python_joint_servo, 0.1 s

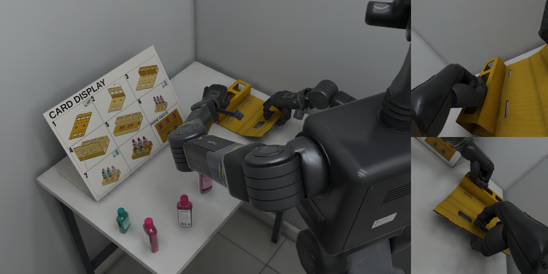R joints 22 22 -32 91 30 -50 0, 516 -111 40, 17 10 -98, 85 49 20, 28, tips 15 26 124, 23 68 125, 6 69 125, -10 40 66, -21 39 59. L joints 58 13 -86 43 7 4 63, 656 16 37, 38 -31 -87, -71 51 -49, 0, tips 34 -69 99, 21 -43 64, 6 -40 64, -10 -37 58, -22 -37 55. Torso joints 380. Base. Camera -409 528 1074, 65 -27 -71, -39 -92 0
right.servo_j([0.375, 0.388, -0.553, 1.595, 0.521, -0.877, 0.004])
right.gripper.move(0.028)
right.move_thumb(0.015, 0.026, 0.124)
right.move_index(0.023, 0.068, 0.125)
right.move_middle(0.006, 0.069, 0.125)
right.move_ring(-0.010, 0.040, 0.066)
right.move_little(-0.021, 0.039, 0.059)
left.servo_j([1.006, 0.221, -1.508, 0.747, 0.119, 0.065, 1.105])
left.gripper.move(0.000)
left.move_thumb(0.034, -0.069, 0.099)
left.move_index(0.021, -0.043, 0.064)
left.move_middle(0.006, -0.040, 0.064)
left.move_ring(-0.010, -0.037, 0.058)
left.move_little(-0.022, -0.037, 0.055)
torso.move(0.380)
base.move(0.000, 0.000, 0.000)

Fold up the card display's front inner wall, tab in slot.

right.servo_j([0.408, 0.376, -0.567, 1.560, 0.527, -0.928, 0.004])
right.gripper.move(0.023)
right.move_thumb(0.015, 0.029, 0.124)
right.move_index(0.023, 0.063, 0.125)
right.move_middle(0.006, 0.064, 0.125)
right.move_ring(-0.010, 0.040, 0.067)
right.move_little(-0.021, 0.039, 0.060)
left.servo_j([0.966, 0.183, -1.462, 0.676, 0.087, 0.087, 1.058])
left.move_thumb(0.033, -0.051, 0.112)
left.move_index(0.021, -0.042, 0.063)
left.move_ring(-0.010, -0.037, 0.059)
left.move_little(-0.022, -0.037, 0.054)
